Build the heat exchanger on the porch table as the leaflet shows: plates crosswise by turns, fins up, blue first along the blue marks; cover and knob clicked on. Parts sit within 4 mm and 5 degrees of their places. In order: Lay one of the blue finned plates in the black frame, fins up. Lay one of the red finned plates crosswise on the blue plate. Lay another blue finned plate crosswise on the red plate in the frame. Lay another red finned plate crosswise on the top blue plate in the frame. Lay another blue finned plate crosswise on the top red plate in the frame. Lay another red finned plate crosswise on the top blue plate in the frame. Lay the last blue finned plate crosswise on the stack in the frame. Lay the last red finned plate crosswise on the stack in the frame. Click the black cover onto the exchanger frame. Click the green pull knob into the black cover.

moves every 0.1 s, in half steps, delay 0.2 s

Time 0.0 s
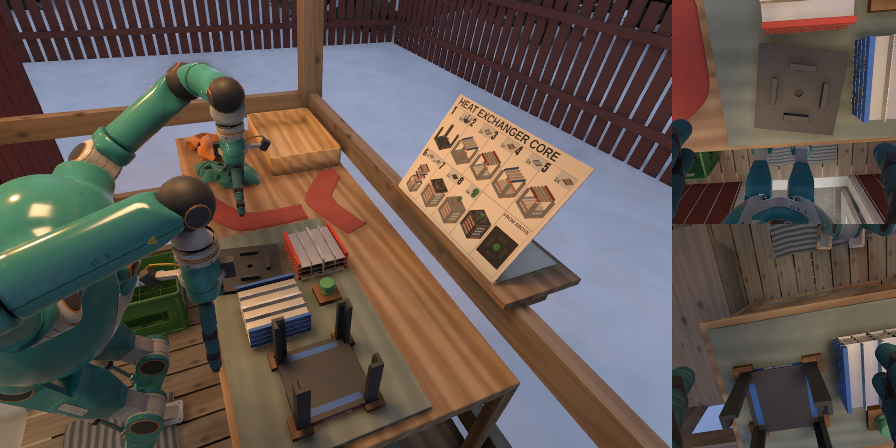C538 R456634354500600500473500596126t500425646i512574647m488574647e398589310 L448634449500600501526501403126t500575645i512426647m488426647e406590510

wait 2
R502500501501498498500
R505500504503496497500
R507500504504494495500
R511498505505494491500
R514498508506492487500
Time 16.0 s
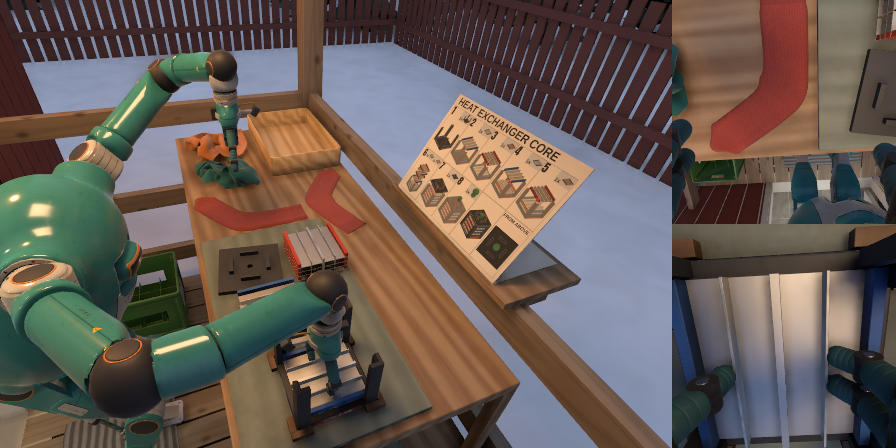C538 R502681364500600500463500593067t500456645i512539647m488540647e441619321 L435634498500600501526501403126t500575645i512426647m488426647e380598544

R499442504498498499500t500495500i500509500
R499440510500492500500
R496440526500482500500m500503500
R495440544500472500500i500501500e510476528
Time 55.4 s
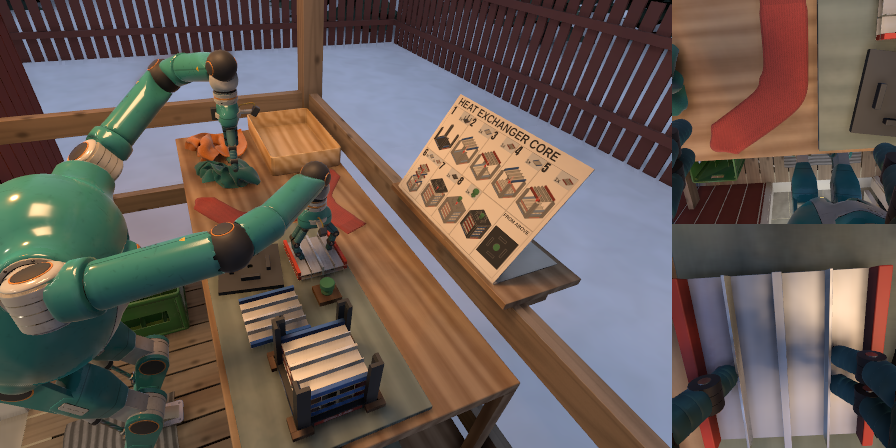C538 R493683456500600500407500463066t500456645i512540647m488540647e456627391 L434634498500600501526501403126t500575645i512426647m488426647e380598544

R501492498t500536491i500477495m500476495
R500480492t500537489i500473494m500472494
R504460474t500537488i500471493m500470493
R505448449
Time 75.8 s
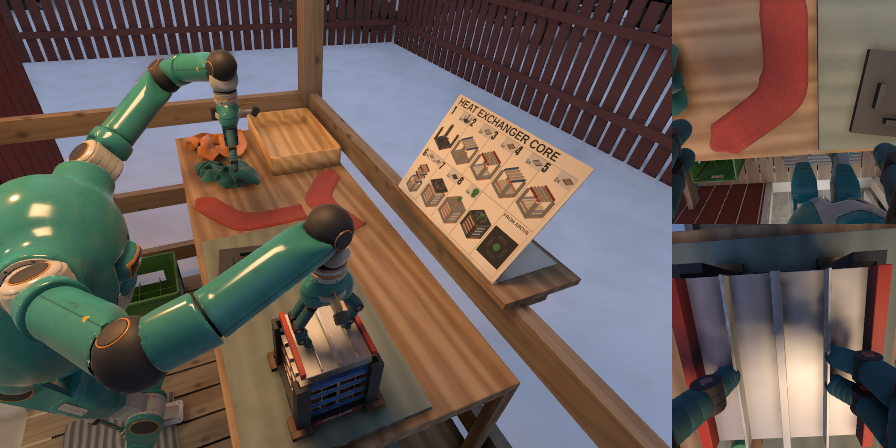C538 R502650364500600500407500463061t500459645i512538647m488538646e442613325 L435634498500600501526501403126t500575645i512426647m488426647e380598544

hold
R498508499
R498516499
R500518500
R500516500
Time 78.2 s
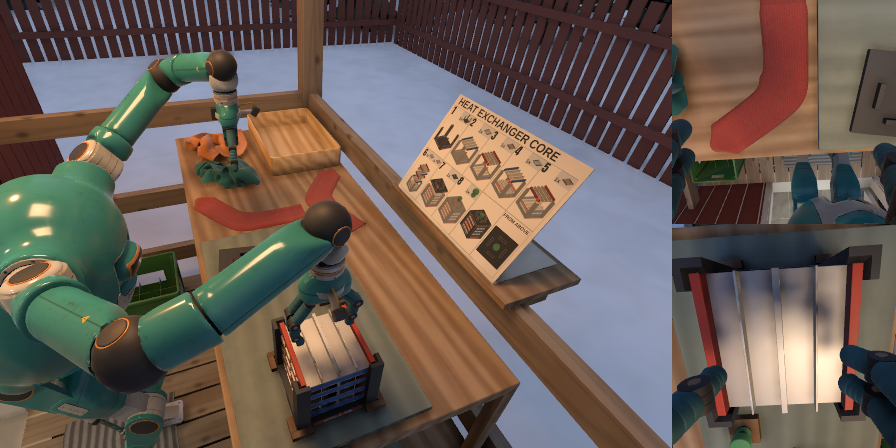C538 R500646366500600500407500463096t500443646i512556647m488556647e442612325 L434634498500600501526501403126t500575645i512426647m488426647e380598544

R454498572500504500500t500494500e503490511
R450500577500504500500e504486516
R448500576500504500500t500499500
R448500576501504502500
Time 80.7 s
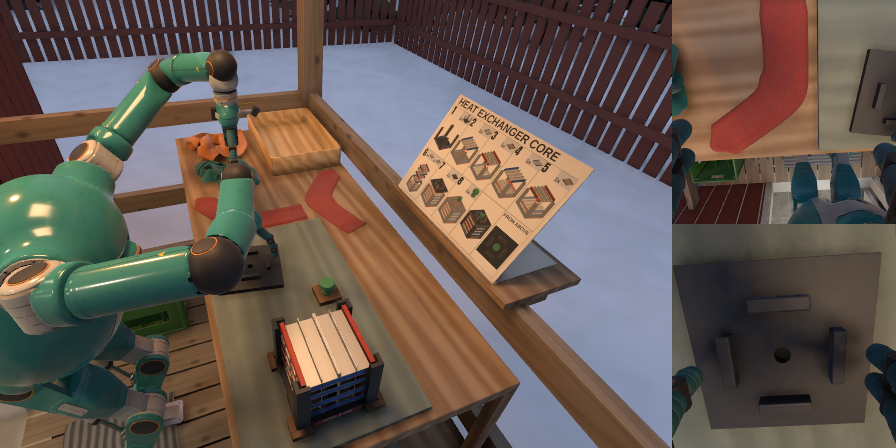C538 R450679442500600501402500479118t500432646i512566647m488567647e457616368 L434634498500600501526501403126t500575645i512426647m488426647e380598544

R500528500t500503500i500497500m500496500
R499514502i500497500m500496500
Rt500497500i500497500m500496500
R500502500i500497500m500496500
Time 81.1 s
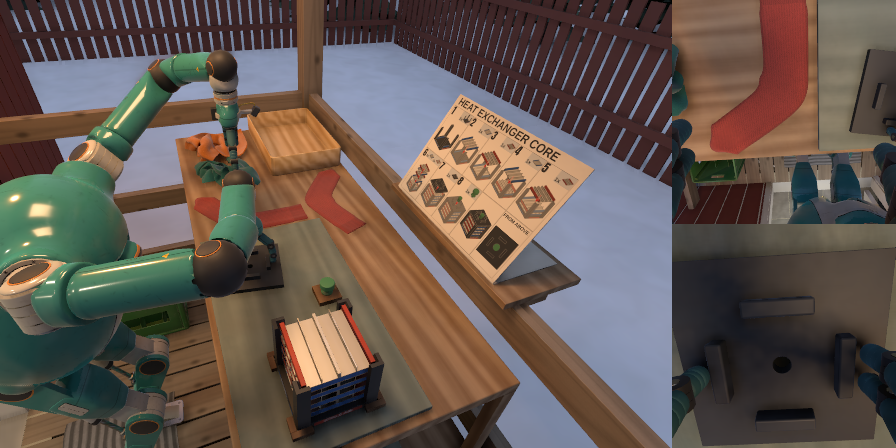C538 R450684442500600500402500479108t500436646i512562647m488561647e457618369 L435634498500600501526501403126t500575645i512426647m488426647e380598544

Ri500497500m500496500
Ri500496500m500501500
hold
R502498499t500510501i500496500m500495500
R503490497t500525502i500485501m500483501
R506480493t500537499i500474500m500472500
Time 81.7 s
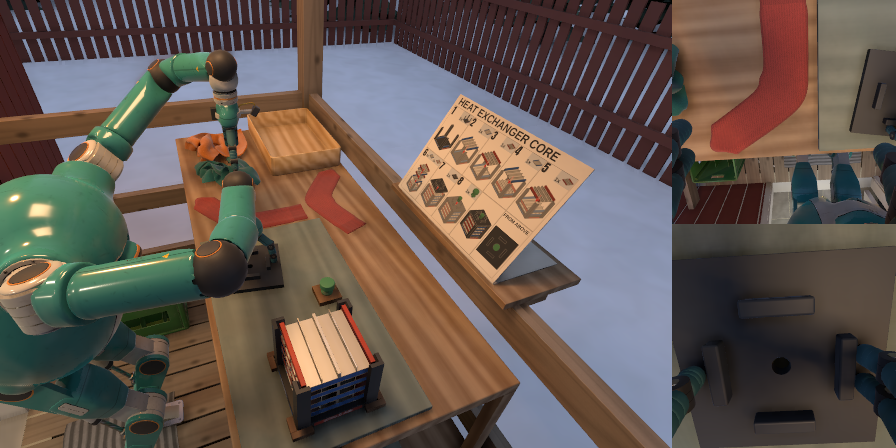C538 R450684442500600500402500479106t500435646i512558647m488559647e457618369 L434634498500600501526501403126t500575645i512426647m488426647e380598544

R514462479500498500500t500539498i500470500m500470500
R524446461500496500500t500540497i500468499m500467499
R536436442500496500500
R546436430500496500500
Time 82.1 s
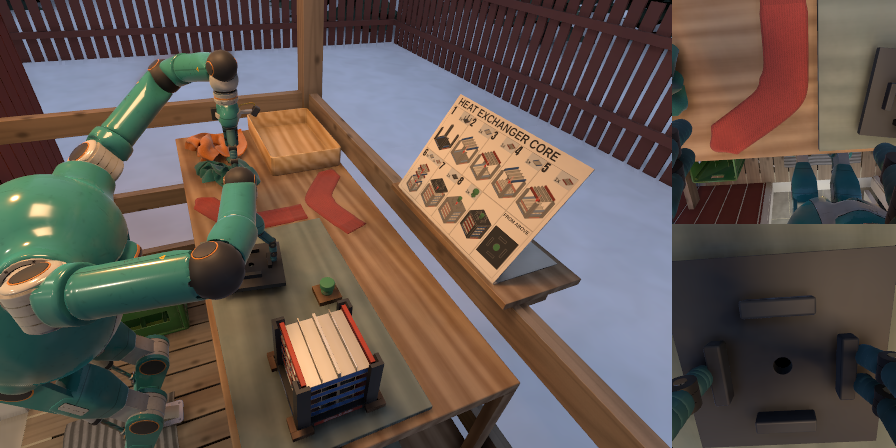C538 R454675436500600500403500477101t500439646i512558647m488558647e456615363 L434634498500600501526501403126t500575645i512426647m488426647e380598544

R549438427500496500500
R549438427500496500500
R549438427500496500500e478482441
R549438427500496500500e476480447
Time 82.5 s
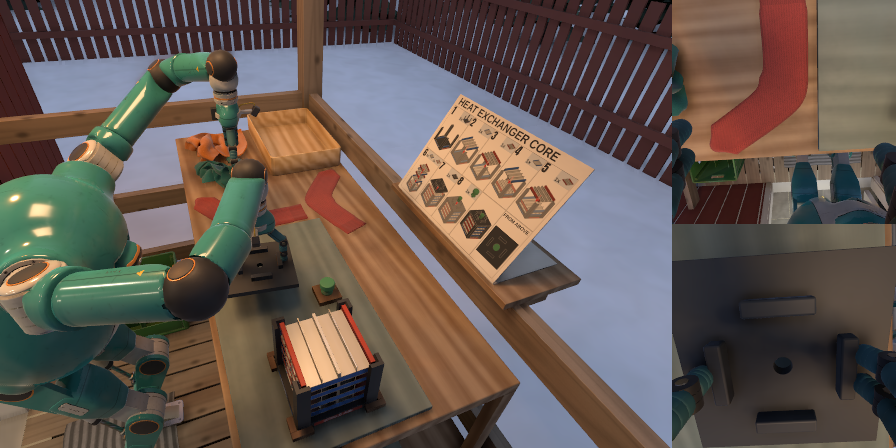C538 R464662420500600501403500474101t500439646i512558647m488558647e453612349 L435634498500600501526501403126t500575645i512426647m488426647e380598544

R549438427498496499500e477486451
R547440426498496499500e478488460
R549440427500496500500e481488467
R549440427500496500500e481488472
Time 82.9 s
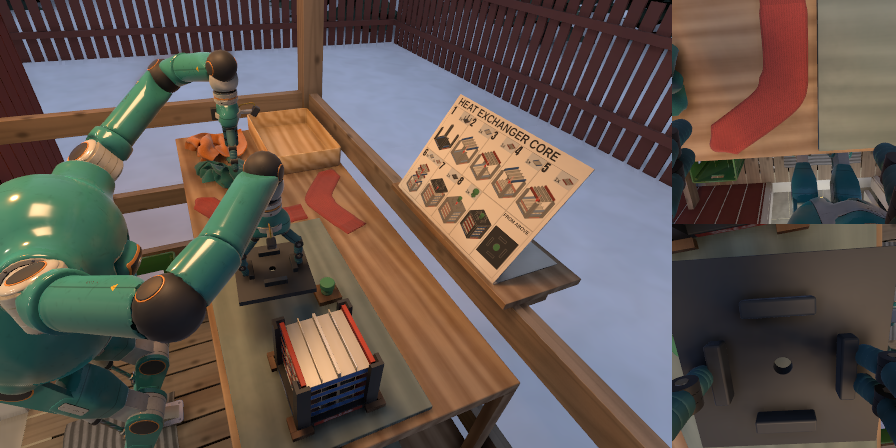C538 R473651407500600500404500471101t500439646i512558647m488558647e448608338 L435634498500600501526501403126t500575645i512426647m488426647e380598544

R549448427498496499500
R547464426498496499500
R549478425500496500500
R549492427500496500500
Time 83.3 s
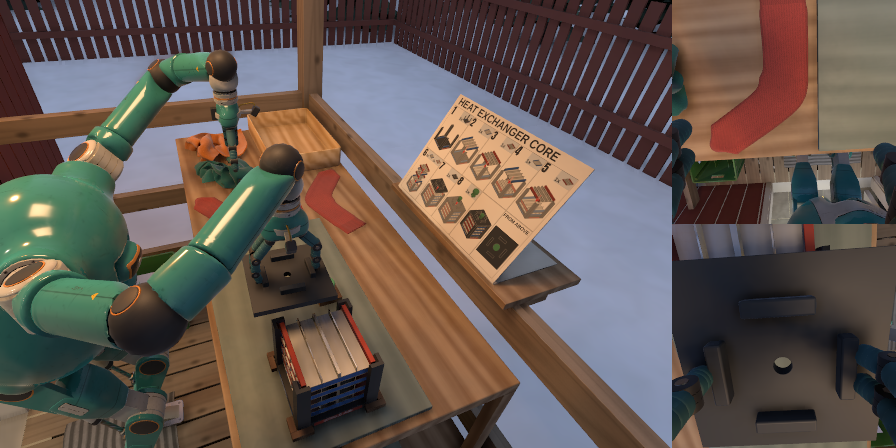C538 R484640391500600500405500468101t500439646i512558647m488558647e444607333 L434634498500600501526501403126t500575645i512426647m488426647e380598544

R549500427498496499500
R547506426498496499500
R546520430499496498500
R542532435
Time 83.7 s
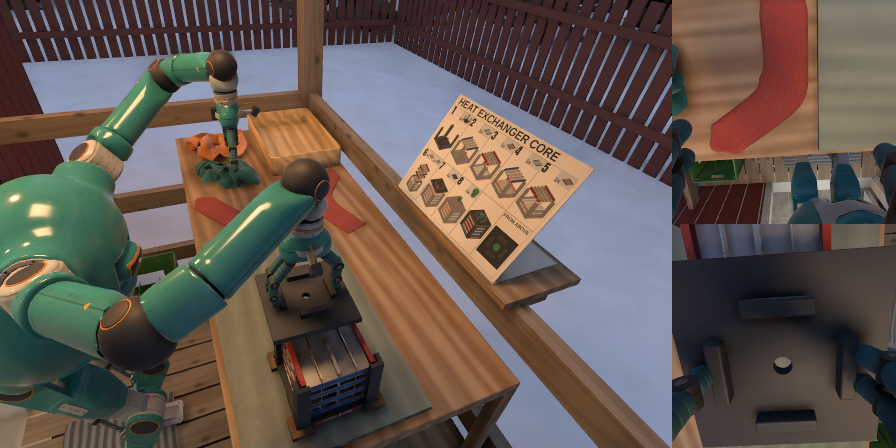C538 R496640373499600500406499465101t500439646i512558647m488558647e443609329 L435634498500600501526501403126t500575645i512426647m488426647e380598544

R531532453500498500500
R519522470500498500500
R508512488
hold
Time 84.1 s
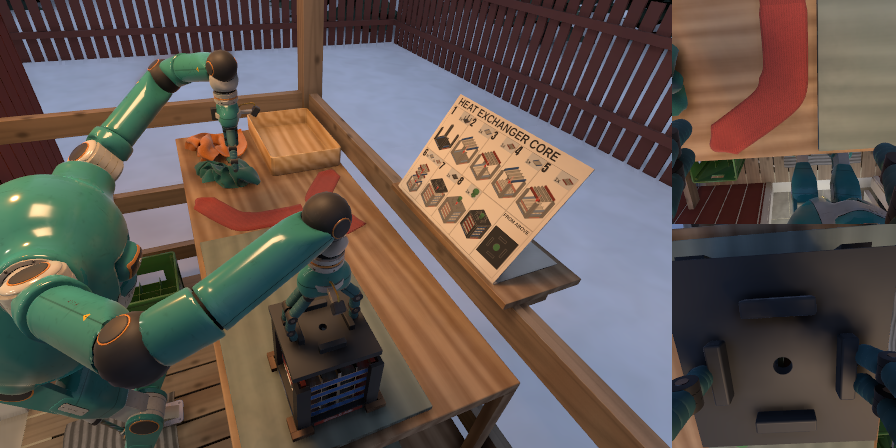C538 R502647364500600500407500463101t500439646i512558647m488558647e443612326 L435634498500600501526501403126t500575645i512426647m488426647e380598544

R500498500
hold
hold
R499504502
R499510502
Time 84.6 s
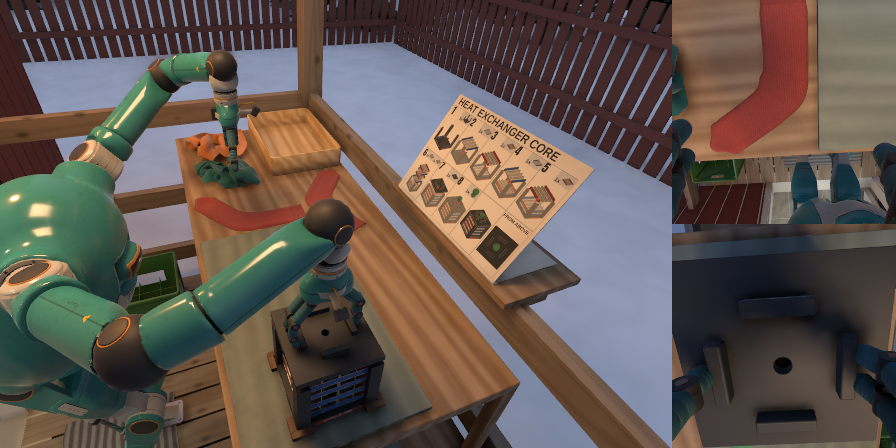C538 R502647364500600500407500463101t500439646i512558647m488558647e442613325 L435634498500600501526501403126t500575645i512426647m488426647e380598544

R500514500e499498498
R500516500
R500516500
R500516500
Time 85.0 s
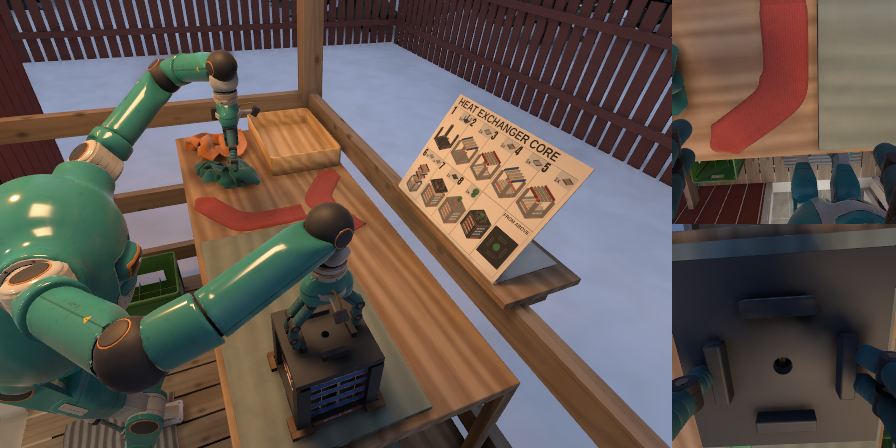C538 R502649364500600500407500463101t500439646i512558647m488558647e442613325 L435634498500600501526501403126t500575645i512426647m488426647e380598544

R500522500
R502528501
R502528501
R502524501
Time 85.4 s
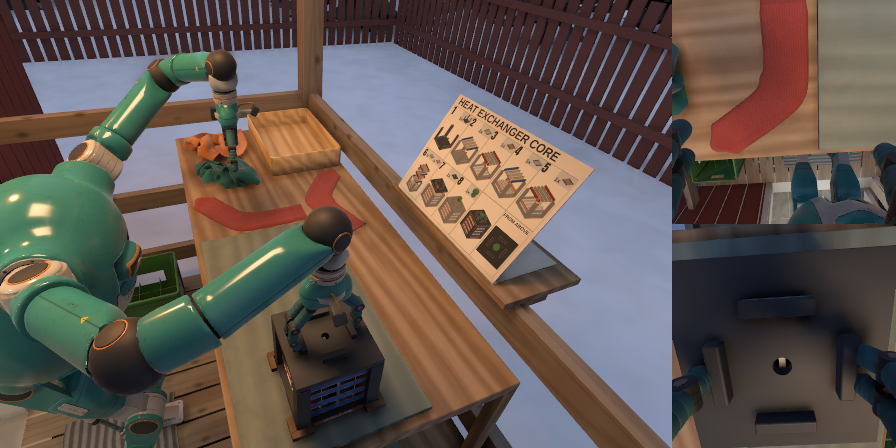C538 R502650364501600501407501463101t500439646i512557647m488557647e442613324 L434634498500600501526501403126t500575645i512426647m488426647e380598544

R502514501
R502504501
R501496502
R501490502
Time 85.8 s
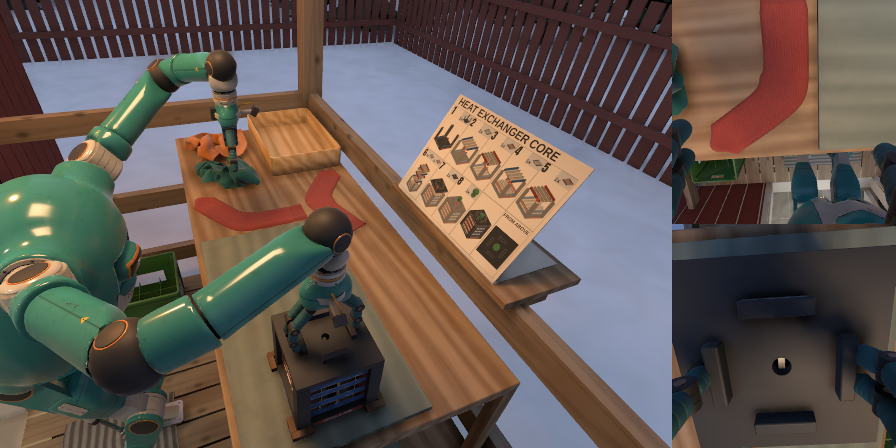C538 R502650364500600500407500463101t500439645i512557647m488557647e442613324 L434634498500600501526501403126t500575645i512426647m488426647e380598544

R501488502
hold
hold
R499494502t500521501i500485501m500484501
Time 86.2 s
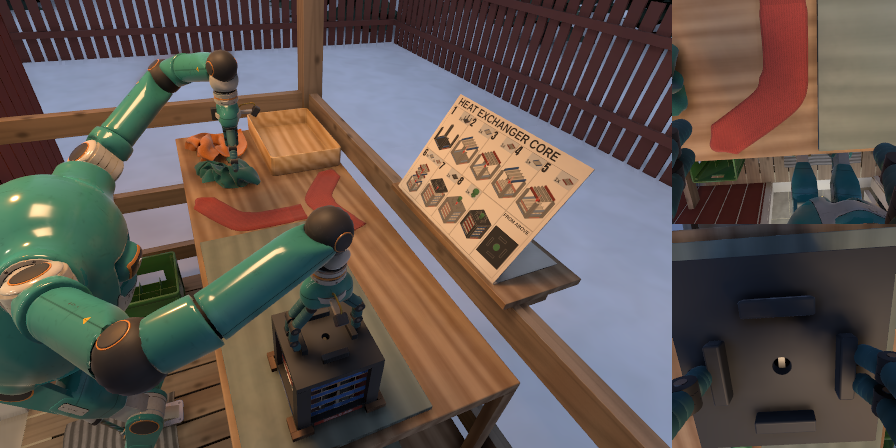C538 R502650364500600500407500463101t500439646i512557647m488557647e442613325 L435634498500600501526501403126t500575645i512426647m488426647e380598544

R499492502t500501500i500500501m500500501
R501478502t500498500i500501500m500501500
R499462502t500497500i500502500m500502500
R500460500t500496500i500503500m500503500
R500470500t500492500i500509500m500509500
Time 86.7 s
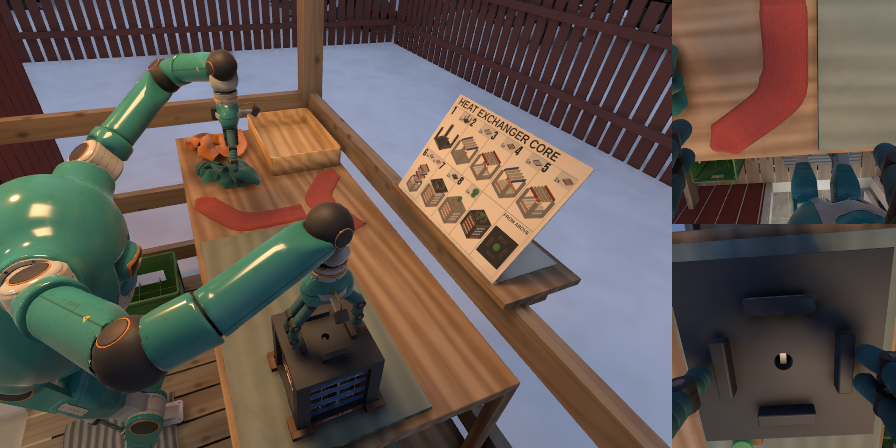C538 R502646364500600501407500463105t500437645i512559647m488559647e442612326 L434634498500600501526501403126t500575645i512426647m488426647e380598544

R500484500t500495500m500507500
hold
Rt500501500
hold
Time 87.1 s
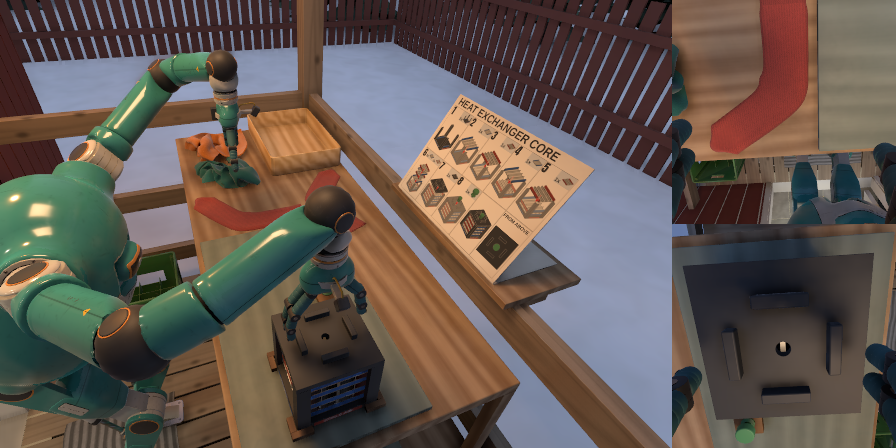C538 R502641364500600500407500463120t500431645i512568647m488567647e443610327 L434634498500600501526501403126t500575645i512426647m488426647e380598544

Rt500507500i500496500m500497500
R502500509t500513500i500489500m500489500
R500500521i500489500m500489500
R500500542t500507500i500489500m500489500
R500500556t500505500i500489500m500489500
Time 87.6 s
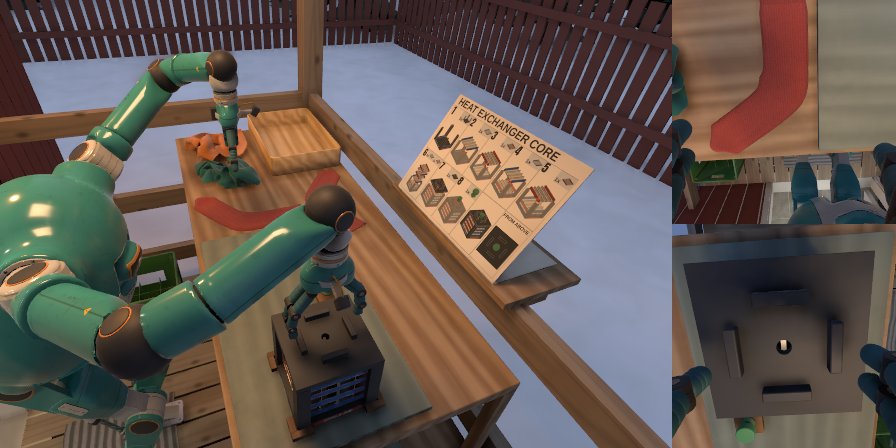C538 R502641366500600500407500463100t500442645i512559647m488558647e443610328 L434634498500600501526501403126t500575645i512426647m488426647e380598544

R501500567t500504500i500489500m500489500
R500500571t500505500i500489500m500489500
R499500573t500507500i500489500m500489500e516490544
R499500573t500508500i500489500m500489500
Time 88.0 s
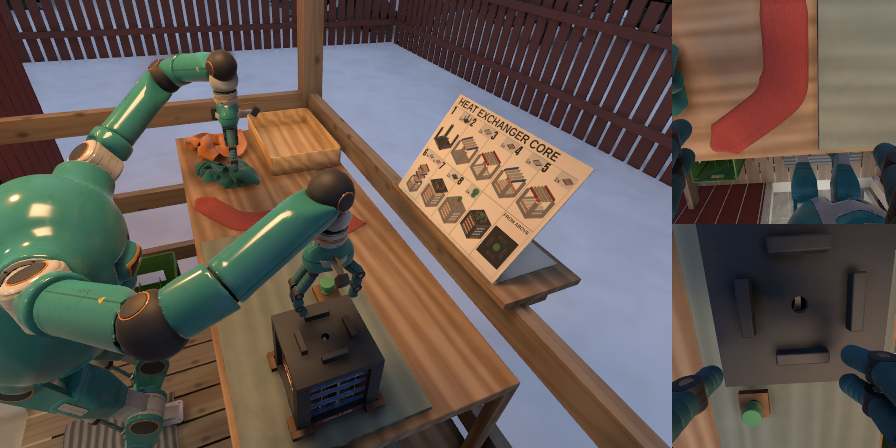C538 R502642379500600500407500463081t500448646i512546647m488546647e447610336 L434634498500600501526501403126t500575645i512426647m488426647e380598544

R499510573500498500500t500509500i500495500m500495500
R502524571t500509500i500495500m500495500
R502548571t500509500
R500566571t500503499i500496499m500495499
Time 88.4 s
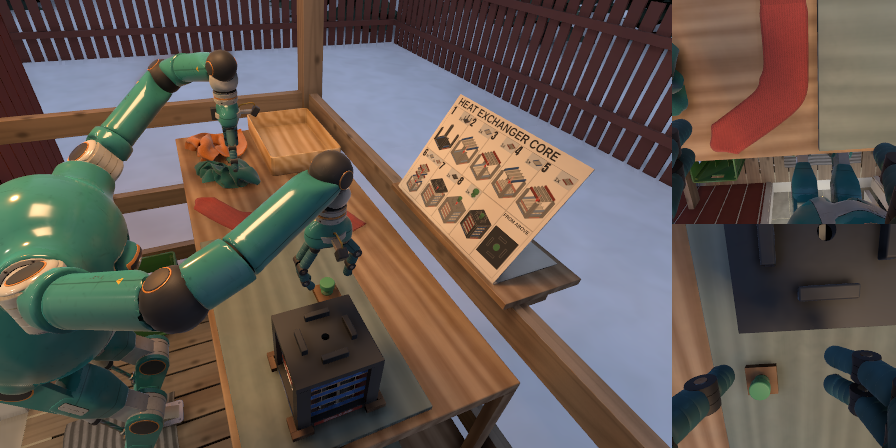C538 R502645397500600500407500462060t500459646i512536647m488536647e451609346 L434634498500600501526501403126t500575645i512426647m488426647e380598544

R500578571t500513498i500487498m500487498
R500582571t500504500i500497500m500497500
R500582569t500501501i500503501m500503501
R500576563i500506501
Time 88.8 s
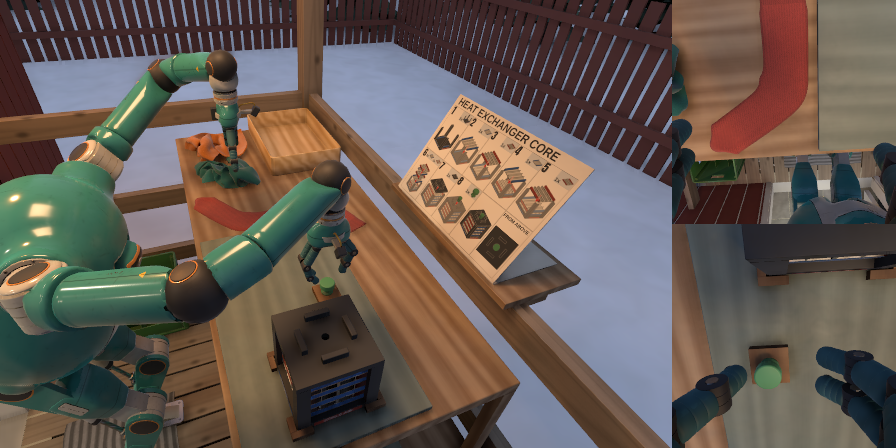C538 R502660410500600500407499462042t500468645i512528646m488528646e455616355 L434634498500600501526501403126t500575645i512426647m488426647e380598544

R501558546t500498500m500504500
R500538529
R500518513501500498500
hold
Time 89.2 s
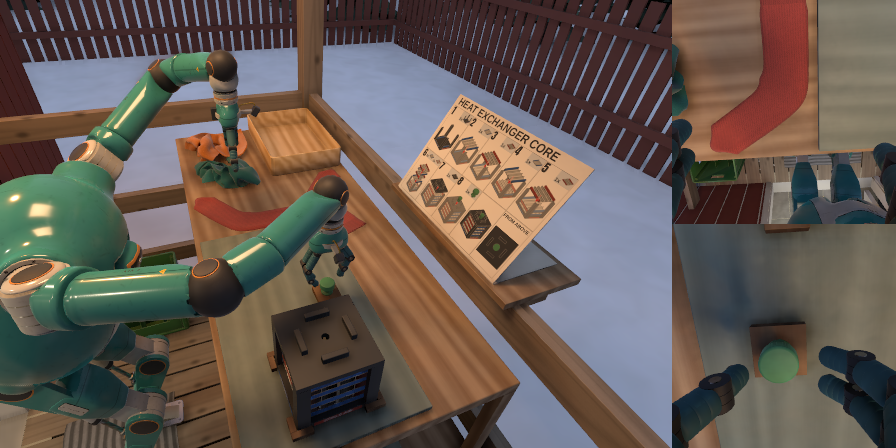C538 R502672421500600500407500462051t500465645i512533647m488533647e458621362 L435634498500600501526501403126t500575645i512426647m488426647e380598544

hold
hold
R499522504t500504500i500495500m500496500
R501540504t500505500m500495500
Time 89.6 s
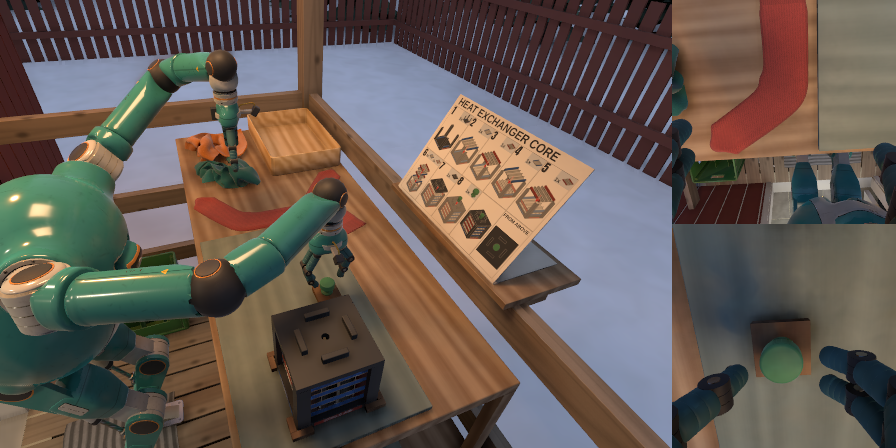C538 R502673421500600500407500462052t500465645i512534647m488534647e458622362 L434634498500600501526501403126t500575645i512426647m488426647e380598544

R501536502i500495500m500495500
R501518502t500505500i500494500m500495500
Rt500505500i500494500m500495500
R500500500t500505500i500494500m500495500
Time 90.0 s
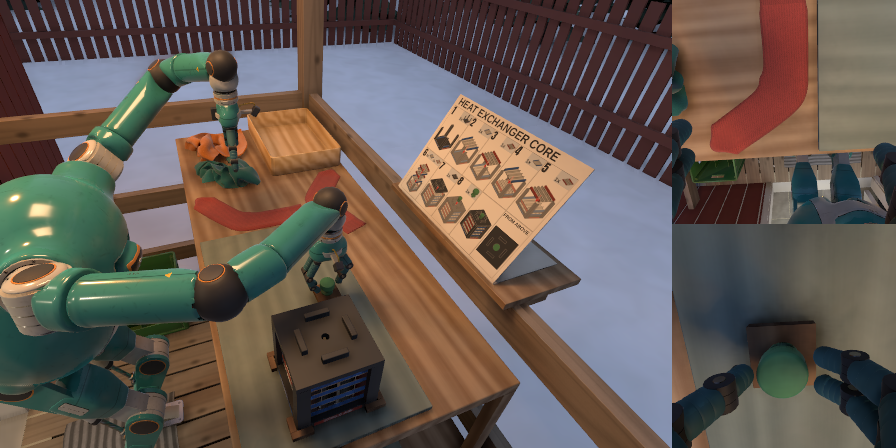C538 R502680422500600500407500462041t500470645i512528647m488528647e458625362 L435634498500600501526501403126t500575645i512426647m488426647e380598544

Rt500505500i500494500m500495500
Rt500505500i500494500m500495500
Rt500499500i500499500m500495500
Rt500506498i500494498m500496499
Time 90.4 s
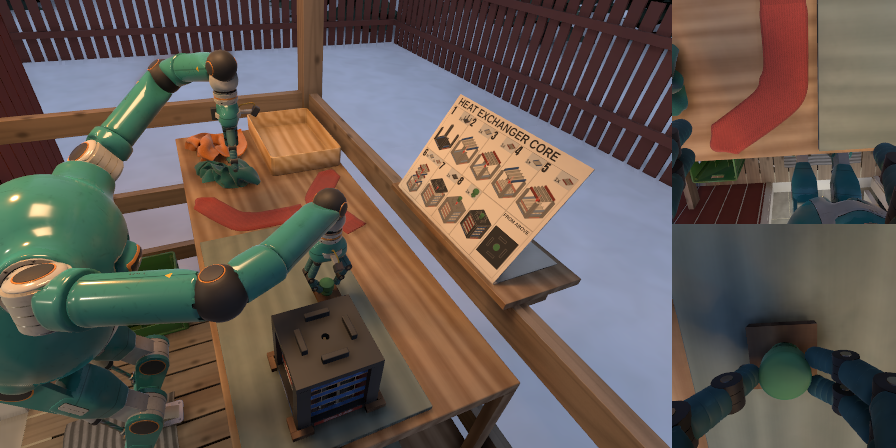C538 R502680422500600500407500462031t500474646i512523648m488522647e458625362 L434634498500600501526501403126t500575645i512426647m488426647e380598544

Rt500520493i500484494m500487495
R500498500t500531486i500477490m500479491
R500486500t500525490i500481493m500483494
R499472498
R498450491t500523490
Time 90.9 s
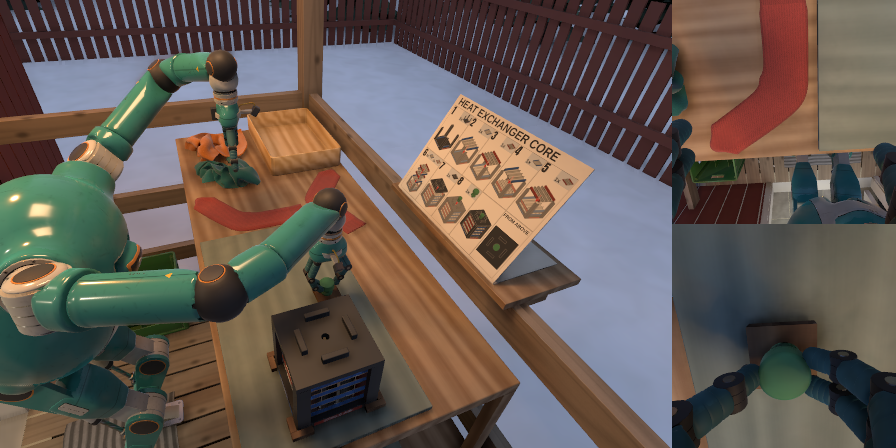C538 R502679422500600500407500462027t500477645i512521646m488521646e458624362 L435634498500600501526501403126t500575645i512426647m488426647e380598544

R500432479e490462491 Le500500500
R501418461
R501416442
R499416433
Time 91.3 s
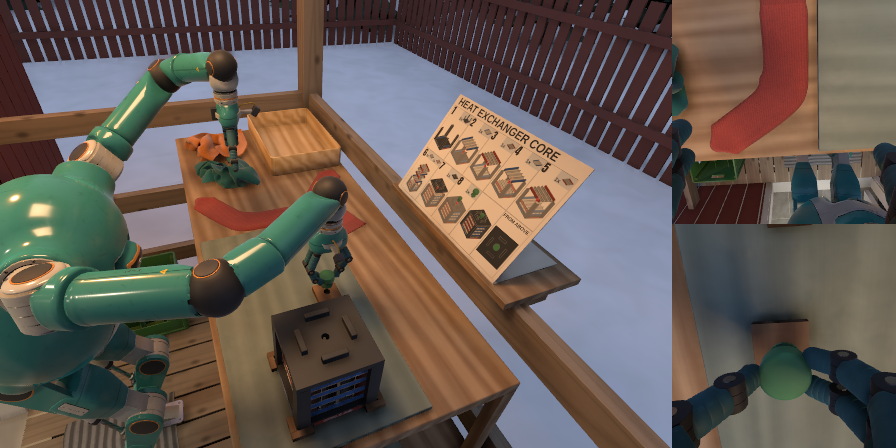C538 R502667419500600500407500462027t500477645i512521646m488521646e456617359 L435634498500600501526501403126t500575645i512426647m488426647e380598544

R498418429
R499416427
R499416427e476460468
R499422427e473450473
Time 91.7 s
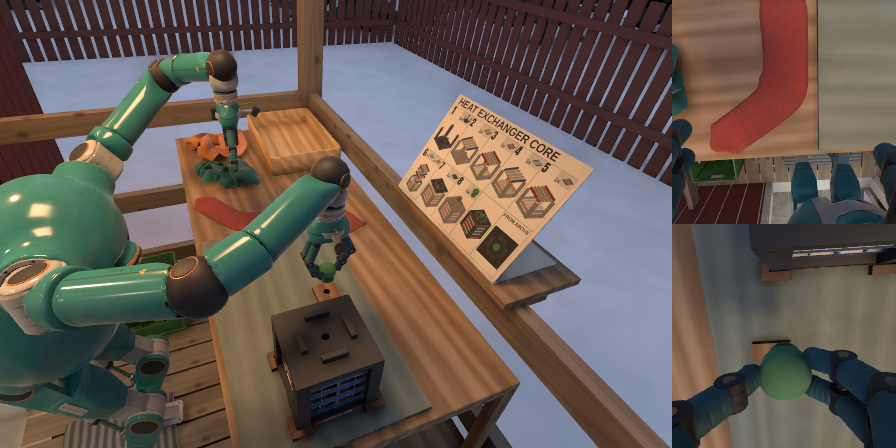C538 R502647402500600500407501462027t500477645i512521647m488521646e453610350 L434634498500600501526501403126t500575645i512426647m488426647e380598544

R499432427e472452475
R501452427e476470470
R501474427
R501490427
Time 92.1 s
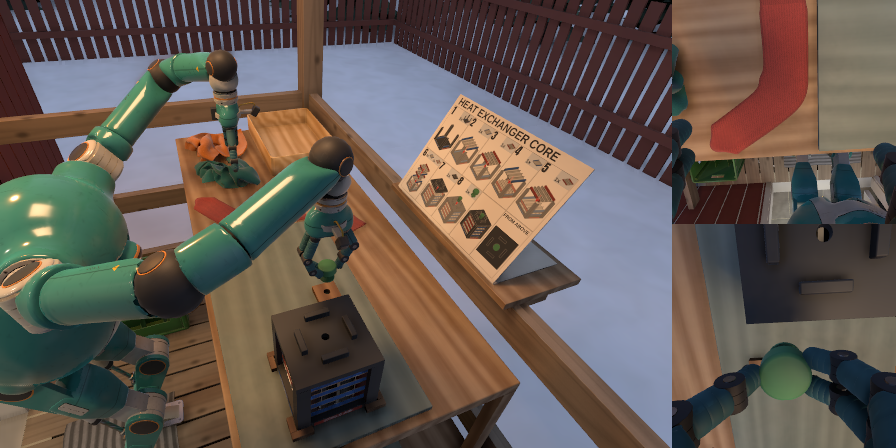C538 R502633386500600500407500462027t500477645i512521647m488521646e447601344 L434634498500600501526501403126t500575645i512426647m488426647e380598544

R499500427
R500518431
R500532437
R500536452
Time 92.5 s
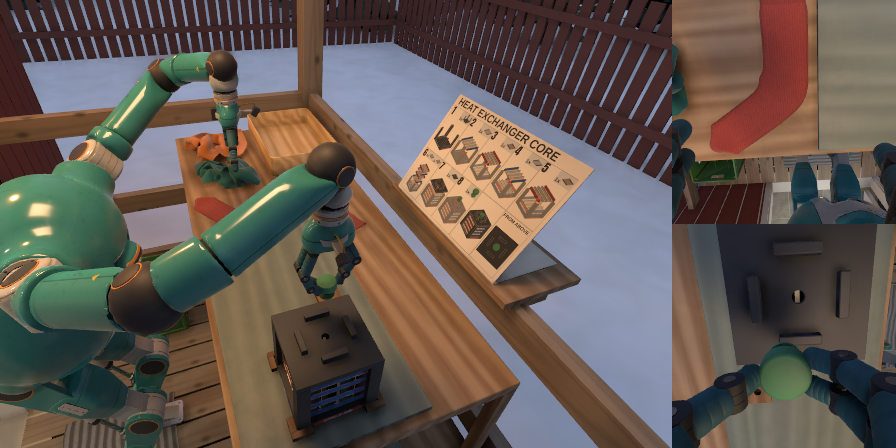C538 R502632373500600500407500462027t500477645i512521647m488521646e443603334 L435634498500600501526501403126t500575645i512426647m488426647e380598544

R501528469
R500516487
hold
R500500500
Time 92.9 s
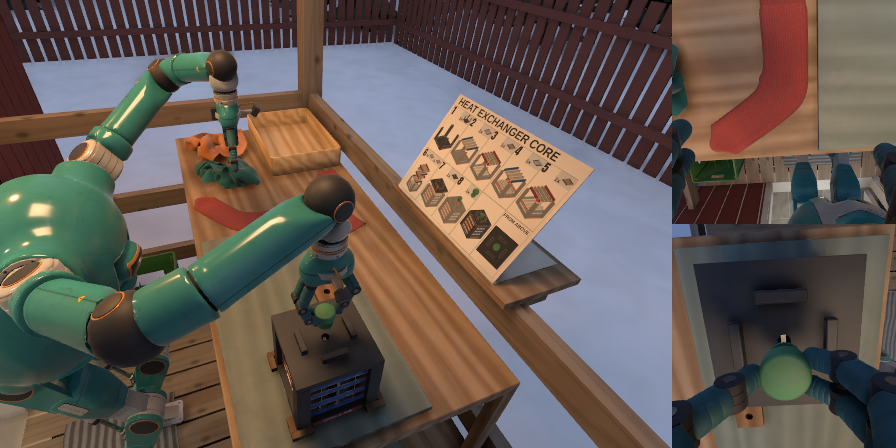C538 R502639364500600500407500462027t500477645i512521647m488521646e441606328 L434634498500600501526501403126t500575645i512426647m488426647e380598544

hold
R500502500
R502514501
R504528499
R502530499
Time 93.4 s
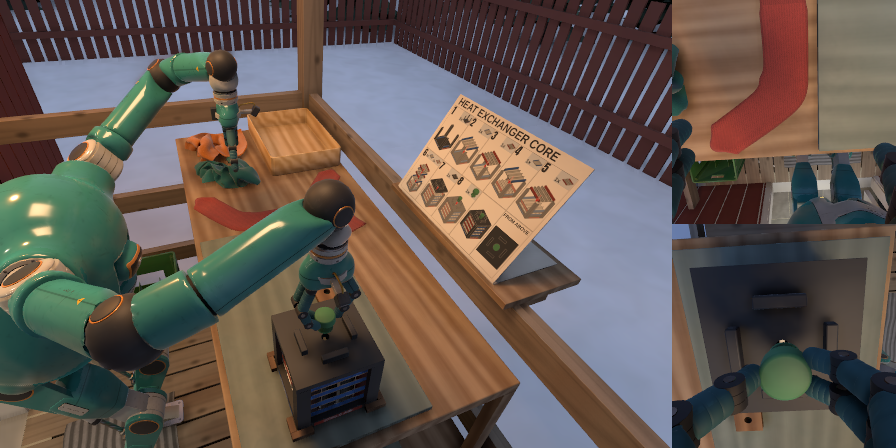C538 R502639364500600500407500462027t500477645i512521647m488521646e441606328 L434634498500600501526501403126t500575645i512426647m488426647e380598544

R502524501
R500512500
hold
R500502500
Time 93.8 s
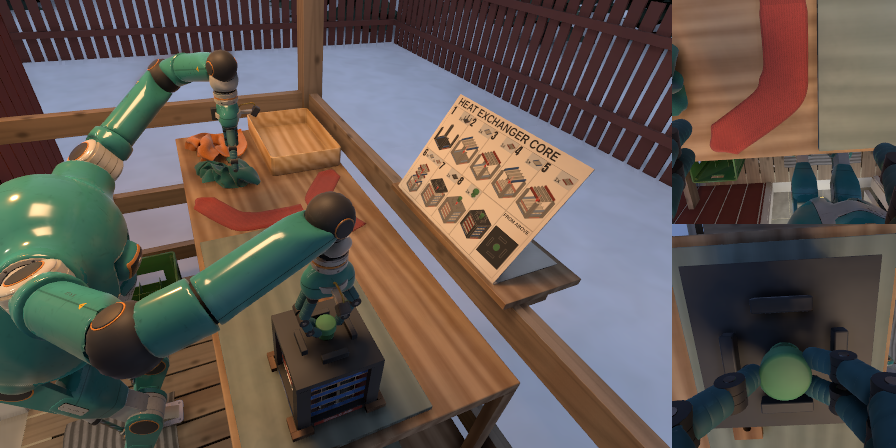C538 R502645364500600500407500462027t500477645i512521647m488521646e441608327 L434634498500600501526501403126t500575645i512426647m488426647e380598544

hold
hold
hold
R500508500
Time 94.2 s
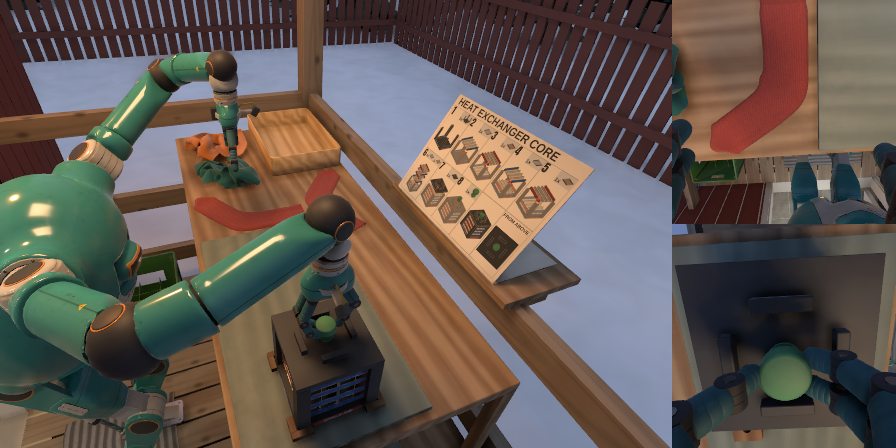C538 R502645364500600500407500462027t500477645i512521647m488521646e441608326 L434634498500600501526501403126t500575645i512426647m488426647e380598544

R500516500
R500518500
R500522500t500524490i500480493m500481493
R501526498t500527488i500477491m500479491
R501528498t500530486i500475490m500477491
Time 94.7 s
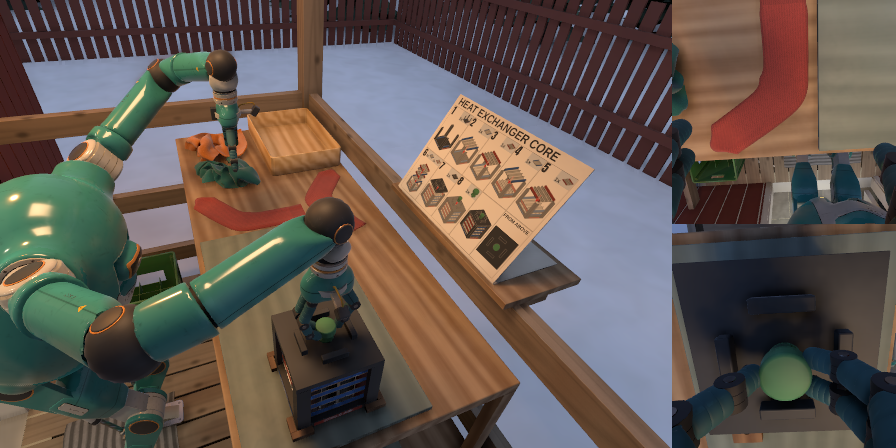C538 R502647364501600500407501462027t500477645i512521646m488521646e441609326 L434634498500600501526501403126t500575645i512426647m488426647e380598544

R501528498t500532485i500474490m500476491
R502526499i500475490m500477491
R502518499
R501508498
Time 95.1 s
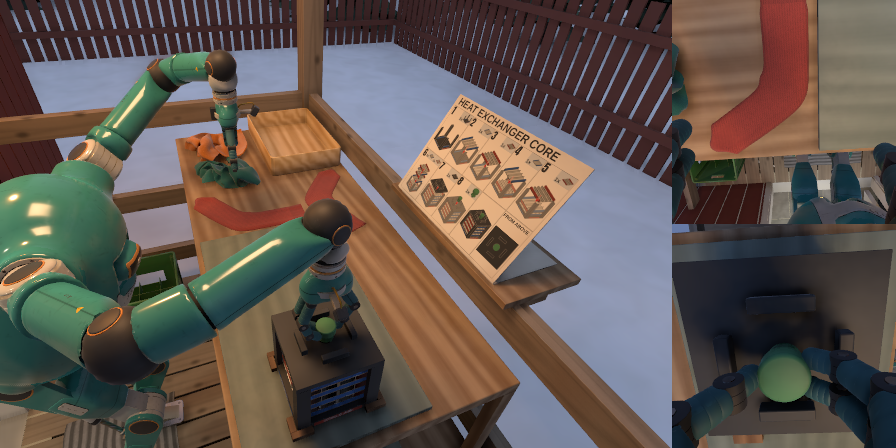C538 R502647364501600500407501462027t500476644i512520646m488520645e441609325 L434634498500600501526501403126t500575645i512426647m488426647e380598544

R501500498
R501494498
R501494498
R500494500
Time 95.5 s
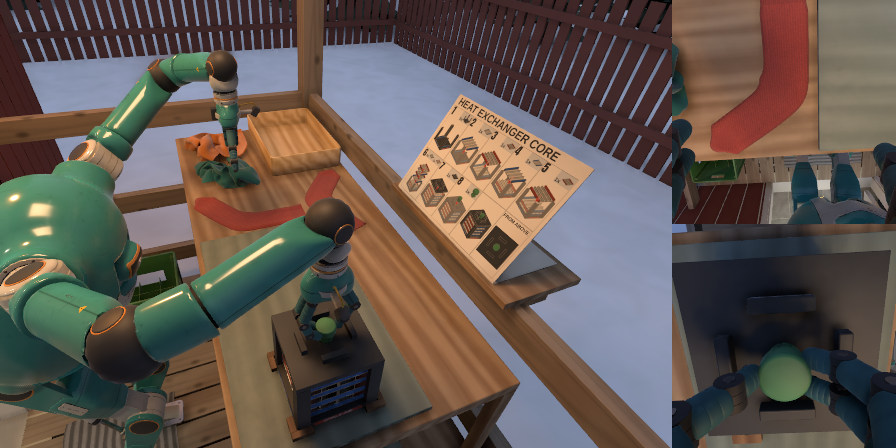C538 R502647364500600500407500462027t500477644i512521646m488521646e441609326 L435634498500600501526501403126t500575645i512426647m488426647e380598544

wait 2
R501496498t500517494i500486496m500487496
Rt500499500i500499500m500499500
R501482498t500498500i500501500m500501500
R500462500t500498500i500502500m500502500e499482512
R495440503t500497500i500504500m500503500e499472518
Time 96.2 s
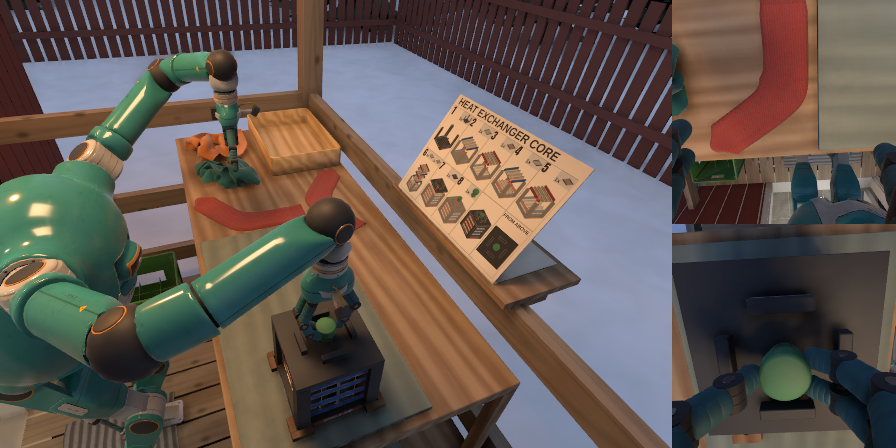C538 R502646364500600500407500462030t500475645i512522647m488522646e441609326 L434634498500600501526501403126t500575645i512426647m488426647e380598544

R486428506t500492500i500510500m500509500e498470520
R469422512t500484500i500517500m500517500e490464514
R454424515t500485501i500517500m500517500e481460507
R445438517e476468495
